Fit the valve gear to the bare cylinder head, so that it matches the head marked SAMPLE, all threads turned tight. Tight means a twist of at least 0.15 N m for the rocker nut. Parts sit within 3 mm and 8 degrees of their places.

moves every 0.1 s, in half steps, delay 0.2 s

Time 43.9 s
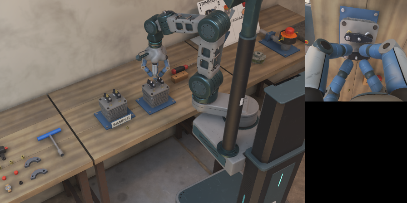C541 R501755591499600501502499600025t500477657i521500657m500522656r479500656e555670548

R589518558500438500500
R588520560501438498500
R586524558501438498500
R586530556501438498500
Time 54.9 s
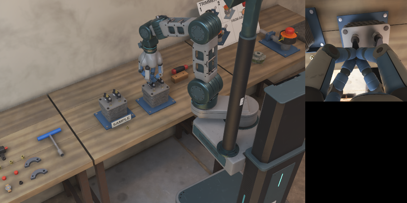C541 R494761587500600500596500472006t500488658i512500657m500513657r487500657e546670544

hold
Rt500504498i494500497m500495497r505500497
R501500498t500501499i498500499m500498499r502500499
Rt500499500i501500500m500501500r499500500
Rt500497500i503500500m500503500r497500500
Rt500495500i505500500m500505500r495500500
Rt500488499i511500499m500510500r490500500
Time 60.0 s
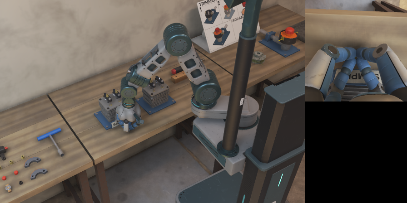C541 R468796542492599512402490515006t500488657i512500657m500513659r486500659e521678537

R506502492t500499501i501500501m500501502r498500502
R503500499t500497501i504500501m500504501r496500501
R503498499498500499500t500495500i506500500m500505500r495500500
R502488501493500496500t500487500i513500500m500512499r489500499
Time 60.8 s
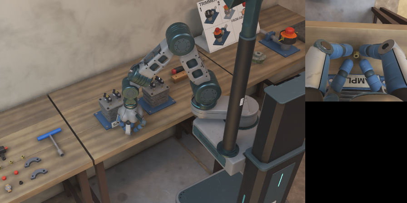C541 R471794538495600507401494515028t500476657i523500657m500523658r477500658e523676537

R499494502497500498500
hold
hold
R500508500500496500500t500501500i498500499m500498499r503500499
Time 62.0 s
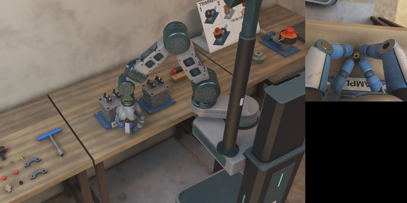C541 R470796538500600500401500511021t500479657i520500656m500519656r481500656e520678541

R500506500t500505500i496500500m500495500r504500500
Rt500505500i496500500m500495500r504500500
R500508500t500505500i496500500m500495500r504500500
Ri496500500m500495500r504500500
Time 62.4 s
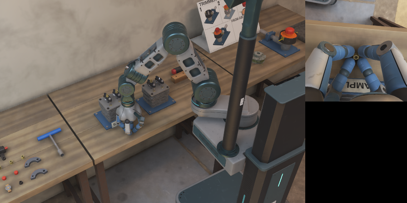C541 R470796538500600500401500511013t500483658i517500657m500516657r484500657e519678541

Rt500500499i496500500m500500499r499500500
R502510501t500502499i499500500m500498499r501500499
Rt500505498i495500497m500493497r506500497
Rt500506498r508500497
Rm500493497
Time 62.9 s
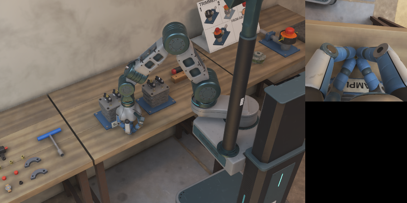C541 R470796538500600500401500511008t500486657i513500657m500513658r486500657e519678541

hold
R502506501r506500497
R502504501
R502502501
R502498501
R502494501
R500486500
R502474501
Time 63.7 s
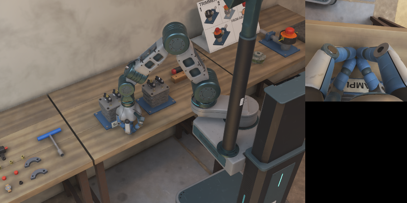C541 R470796538500600500401500511006t500487658i513500657m500513658r487500657e520678541

R504464505500496500500
R513452521500474500500
R521444533500452500500
R529444546498436499500
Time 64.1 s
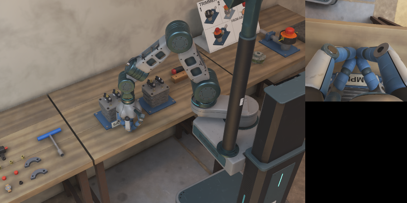C541 R470791539500600500400500510006t500487658i513500657m500513658r487500657e523677541

R533446551498430499500
R534448557501426498500
R534448557501426498500
R535448555501426498500
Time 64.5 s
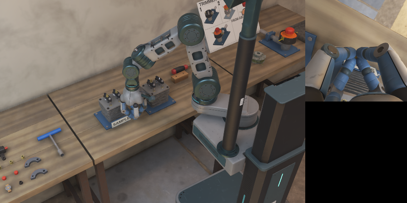C541 R476780548499600500405499468006t500487658i513500657m500513658r487500657e535672548

R535448555500426500500
R535448555500426500500
R534448557501428498500e548496523
R536450561501428498500
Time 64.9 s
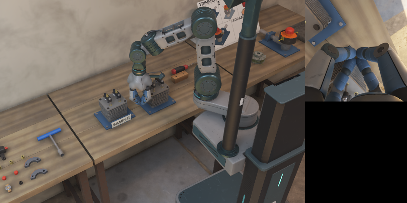C541 R482770558499600500431500428006t500487658i513500657m500513658r487500657e548670556

R539452563499426497500
R538460565499424497500
R536472561500426500500
R535486555500426500500
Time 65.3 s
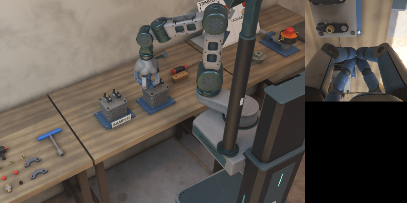C541 R491757572500600500485500401006t500487658i513500657m500513658r487500657e559670561

R535496555500428500500
R534506557501430498500
R533516554501436498500
R526524540500458500500
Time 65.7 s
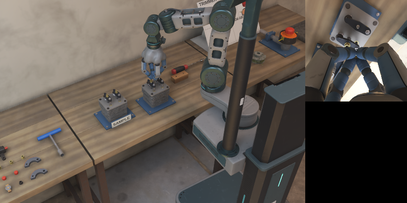C541 R499754585500600500538500407006t500487658i513500657m500513658r487500657e566670567

R514526522500480500500
R504516508502492501500
hold
R500500500
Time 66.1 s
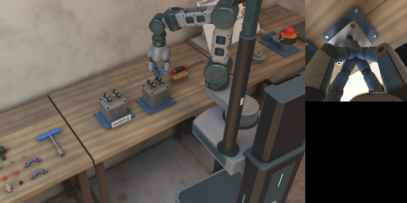C541 R504758593500600500566499425006t500487658i513500657m500513658r487500657e569670571

hold
hold
R500504500
R498506499
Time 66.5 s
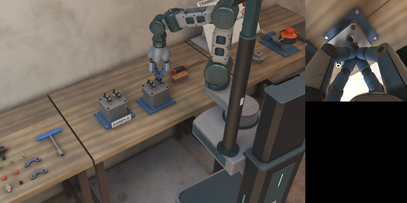C541 R504759594500600500567500425006t500487658i513500657m500513658r487500657e569670571

R498508499
R500506500
R503506499
R500506500
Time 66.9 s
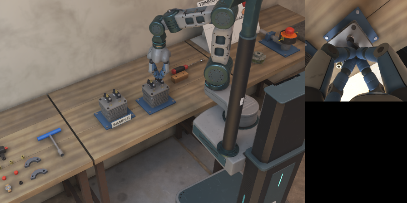C541 R504760594500600500566500425006t500487658i513500657m500513658r487500657e568670571

R500506500
R500506500
hold
R500500500
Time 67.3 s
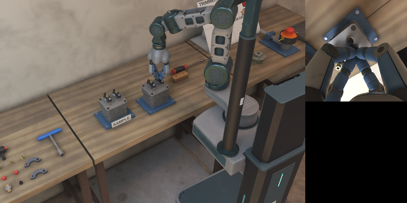C541 R504761594500600500566500425006t500487658i513500657m500513658r487500657e568670572

hold
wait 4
R500500500500550500500i494501497m499492497r507501497
R500500500500600500500i493501496m499492496r508501496
R500502500500620500500m499492496
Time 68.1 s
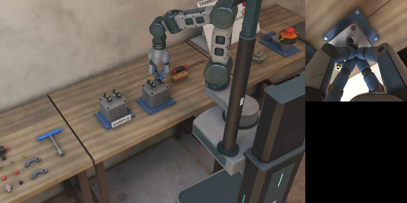C541 R504761594500600500564500423006t500487658i513500657m500513658r487500657e568670572

R500502500500622500500m499492496
R500502500500622500500m499492496
R500502500500622500500m499492496
R500500500500622500500
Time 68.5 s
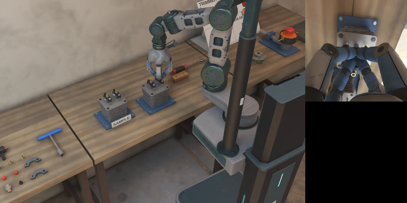C541 R504761594500600500482500402006t500487658i513500657m500512658r488500657e567670568

R500502500500622500500
R500502500498622499500e483500472
R500502500500622500500
R500502500500622500500
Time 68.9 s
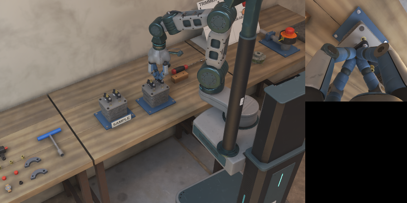C541 R504761594500600500412500453006t500487658i513500656m500512658r488500657e565670564

R501502498500622500500
R501502498500622500500
R500502500500622500500
R500502500500622500500
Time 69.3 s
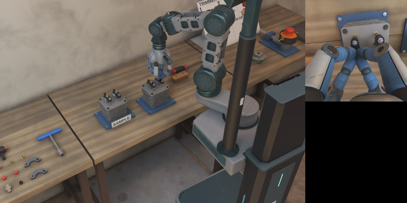C541 R504761594500600500408500540006t500487658i512500656m500512658r487500657e561670558

R501502498500622500500
R501502498500622500500i494500498m499492496
R500502500500622500500
R498502499500622500500
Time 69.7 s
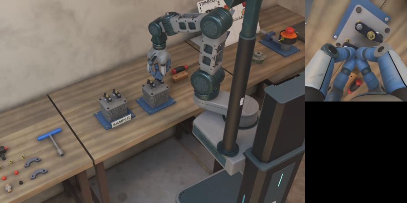C541 R504761594500600500474500596006t500487658i513500656m500512658r488500657e558670553

R498502499500622500500
R500502500500622500500
R500502500500622500500
R498502499500622500500
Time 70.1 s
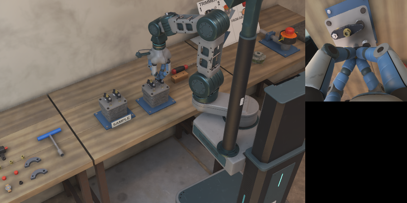C541 R504761594500600500550500587006t500487658i513500657m500512658r488500657e554670549

R498502499500622500500
R500502500500622500500
R500502500500614500500
R498502499501572498500
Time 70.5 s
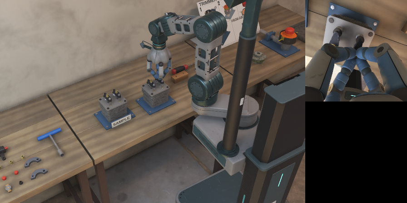C541 R504761594500600499600500504006t500487658i513500657m500512658r488500657e551670546

R498502499501528498500
hold
hold
Rt500504498i495500497m499494497r506500497
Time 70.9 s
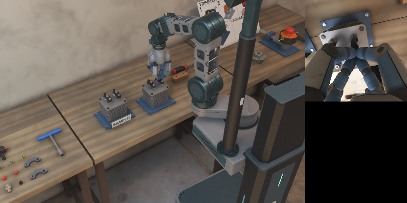C541 R504761594500600500592500460006t500487658i513500657m500512658r488500657e549670544

R500498500t500501499i498500499m500498499r502500499
R500488500t500499500i501500500m500501500r499500500
R500476500t500497500i503500500m500503500r497500500
R500472500t500495500i506500500m500506500r494500500
R500476500t500490500i509500500m500510500r490500500
R500486500
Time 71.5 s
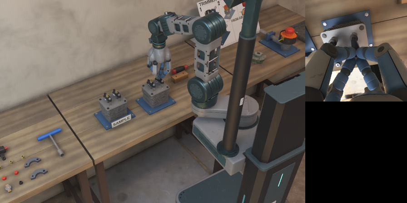C541 R504759593500600500592500461008t500486658i514500657m500513658r487500657e550670543

R500494500i505500500
Rt500499500
hold
Ri501500501m500501500r499500501
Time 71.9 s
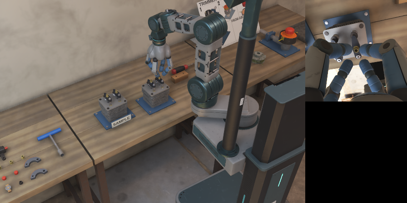C541 R504755593500600500592500461027t500476658i523500657m500523658r477500657e551670543

Rt500490503i514500504m500511503r486500504
Rt500468507i545500506m500533507r455500506
Rt500449504i571500497m500553504r429500497
Rt500450498i577500482m500553497r423500482
Rt500463493i557500476m500541493r442500476
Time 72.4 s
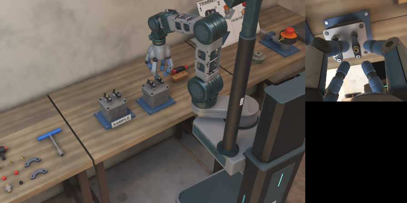C541 R504755593500600500592500461053t500463662i540500662m500535661r461500662e551670543

Rt500480494
Ri515500489m500510497r485500489
Ri508500494r493500494
R500500500500492500500t500506500i504500497m500495499
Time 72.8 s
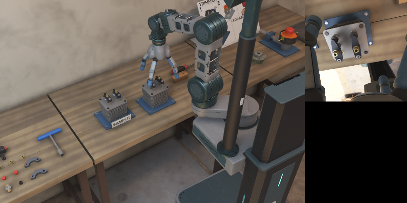C541 R504755593500600500592500461160t500409658i616500644m500590659r383500644e551670543

R500500500500454500500t500512500m500489499
R500500500500412500500t500512500m500489500
R501500503500390500500t500511500m500489500
R501500503500386500500t500512500m500488500
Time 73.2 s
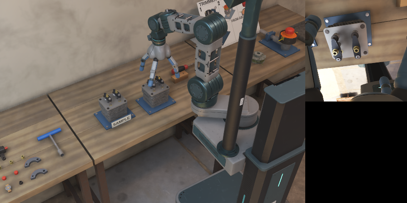C541 R504755593500600500597500474154t500414658i624500638m500587658r376500638e551670543

R500502500499388502500t500512500m500489500
R501500498499388502500t500511500m500489500
R500500500500388500500t500512500m500489500
R500500500500388500500t500512500m500489500
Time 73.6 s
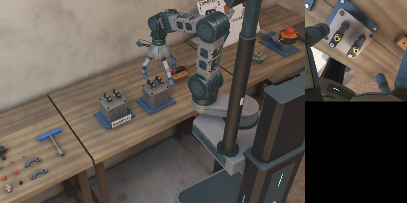C541 R504756593500600500585500553125t500429658i624500638m500573658r376500638e554670546

R500500500500388500500t500512500m500489500
R502500501500388500500t500512500m500488500
R500500500500388500500t500512495m500488500
R500502500500388500500t500512484m500488498
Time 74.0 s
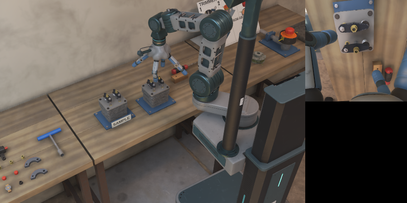C541 R504756593500600500518500598097t500444658i624500638m500560658r376500638e558670549

R500502500501388498500t500512477m500488488
R500500500501388498500t500512477m500488481
R500500500498388499500t500511485m500487473
R500500500498388499500t500510493m500489480
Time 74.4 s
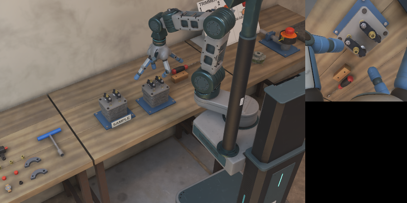C541 R504756593500600500439499579065t500461642i624500638m500545654r376500638e561670554

R500500500500388500500t500511498m500490488
R500500500500388500500t500512500m500491496e510500517
R500500500500388500500t500505500m500487499
R500500500500386500500t500505500m500487500
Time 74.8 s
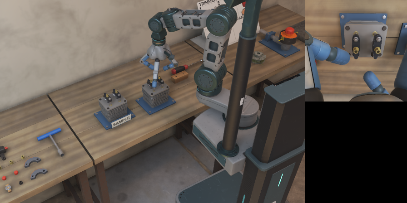C541 R504756593500600500400500508035t500476627i624500638m500530629r376500638e564670559

R502500501500386500500t500502499i499500501m500498498r501500501
R502500501500388500500t500503500i500500499m500496499r501500500
R500500500500388500500t500501499i499500500m500498498r501500501
R498502499500388500500t500502499i496500503m500495498r504500503
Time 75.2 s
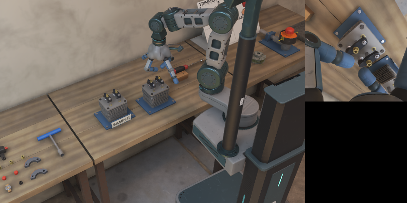C541 R504756594500600500427500431015t500484627i624500638m500518628r376500638e567670564

R500512500500388500500t500501500i501500500m500500501r499500500
R500524500500388500500t500502499i501500500m500499499r501500501
R500536500500388500500t500500501i502500499m500500501r498500498
R500544500500396500500t500499501i501500499m500499501
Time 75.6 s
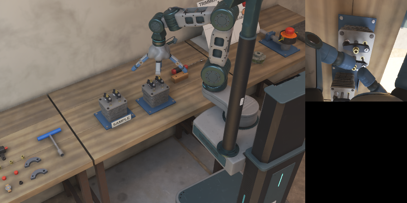C541 R504757593500600500502500400011t500486627i622500640m500515626r378500640e568670569

R500540500499434502500
R501528498499476502500t500505500m500496501
R503514499t500505500m500495500
R500506500t500505500m500495500
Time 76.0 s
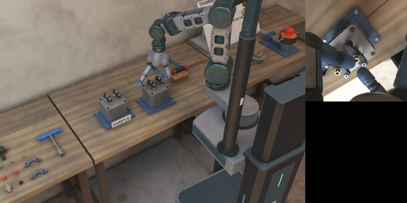C541 R504765593500600500566500425011t500485627i624500638m500515627r377500638e566670573

Rt500500499m500495500
Rt500501499m500500499
Rt500502498i499500501m500498497r501500501
Rt500504497i496500504m500497496r504500504
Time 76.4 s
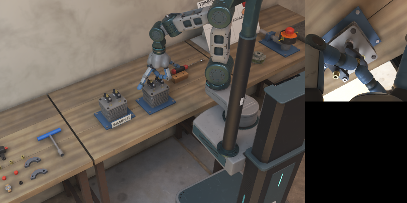C541 R504767593500600500567500426003t500489628i624500638m500511628r376500638e565670573

R500500500500506500500t500504497i493500506m500495496r507500506
R501500498500544500500i493500506
R501500498500586500500i493500505r507500505
R501500498500606500500i493500505m500495495r507500505
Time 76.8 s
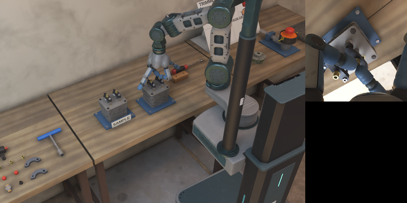C541 R504767594500600500565500424003t500489628i621500641m500511627r380500641e565670573

R501500498501608498500i493500505r507500505e490498476
R501500498501608498500i493500505r507500505
R501500498500610500500i493500505r507500505
R501500498500610500500i493500504r507500504
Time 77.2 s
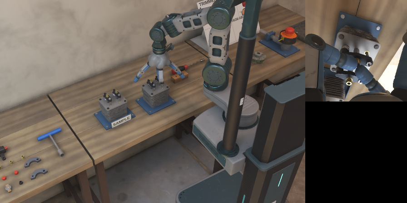C541 R504767594500600500501500400003t500489628i612500648m500511628r388500647e564670570

R501500498500608500500i496500502r507500504
R501500498500608500500
R501500498500608500500i497500502r505500502
R499500497501610498500i496500502
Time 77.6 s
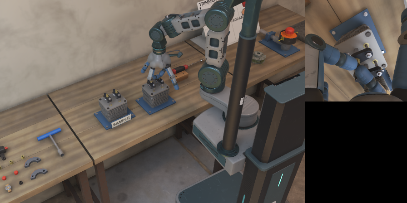C541 R504767594500600500436500423003t500489628i605500653m500511627r395500652e563670566

R499500497500610500500r504500502
R499500497500608500500
R500500500500608500500
R500500500500608500500i498500501
